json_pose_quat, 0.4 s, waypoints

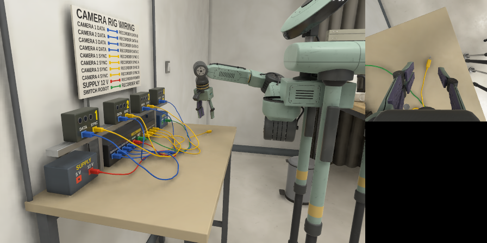R 555 -315 103, -10 -26 -96, -93 36 0, 56. Base. Camera 336 999 381, 25 -94 -23, -97 -26 0
{"arm": {"position": [0.555, -0.315, 0.103], "rotation": [0.117, 0.559, -0.817, 0.079], "gripper": 0.056}, "base": [0.000, 0.000, 0.000]}

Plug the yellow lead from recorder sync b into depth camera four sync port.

{"arm": {"position": [0.549, -0.315, 0.065], "rotation": [0.122, 0.464, -0.875, 0.067]}}
